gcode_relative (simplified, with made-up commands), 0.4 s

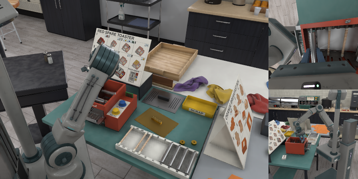R 266 353 168, -22 -22 -95, 69 66 -31, 23. Base. Camera 136 -634 913, 28 77 -58, 94 -35 0

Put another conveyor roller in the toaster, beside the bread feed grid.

G91 G1 X0.2 Y0.0 Z-38.9 A0.4 B0.3 C0.0 S14.5
